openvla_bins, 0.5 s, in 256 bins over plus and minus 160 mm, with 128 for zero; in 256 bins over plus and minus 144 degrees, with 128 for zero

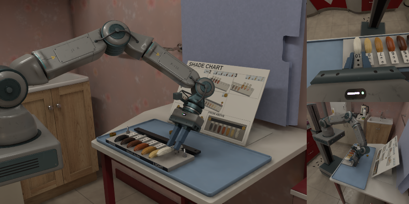R 69 146 1120, -47 86 -19, -65 -19 73, 23. Base. Camera 510, -5 -96 -27

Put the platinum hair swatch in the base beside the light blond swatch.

128 130 128 128 128 128 30 128 128 128
